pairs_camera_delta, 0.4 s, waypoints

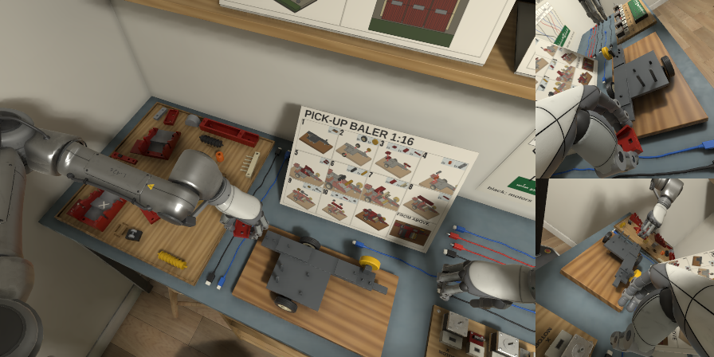R 401 247 666, 2 54 84, -91 -34 24, 40, tips 14 23 134, 25 79 135, 6 79 135, -11 79 131. L -63 129 801, -11 54 84, -99 -16 -3, 35, tips 14 -25 134, 26 -75 136, 7 -76 135, -11 -46 60. Base. Camera 852, -2 -54 -84

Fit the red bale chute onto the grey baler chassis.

R: position x=+0 y=+0 z=+0 grip=+1 thumb thumb_x=+0 thumb_y=+0 thumb_z=-1 index index_x=+0 index_y=+0 index_z=-1 middle middle_x=+0 middle_y=+1 middle_z=+0 ring ring_x=+0 ring_y=+0 ring_z=+0 | L: position x=+36 y=-2 z=-9 rotation rx=-0.3 ry=-18.0 rz=-28.9 grip=-15 thumb thumb_x=+3 thumb_y=-30 thumb_z=-9 index index_x=-2 index_y=+15 index_z=-4 middle middle_x=-1 middle_y=+14 middle_z=-5 ring ring_x=+0 ring_y=+0 ring_z=+0
